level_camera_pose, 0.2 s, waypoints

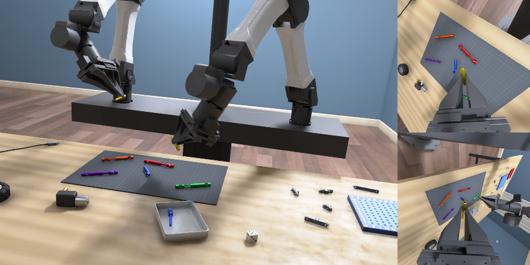R -208 199 1041, 57 72 -39, 72 -67 -20, 8. L -37 275 894, -48 88 8, 78 38 49, 8. Camera 361, 2 27 96, 100 -7 0
R448550510557572461572433480008 L491569473452588508578538549008

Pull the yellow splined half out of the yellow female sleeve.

R445548511557572461572433481000 L495574471479598503561511579000
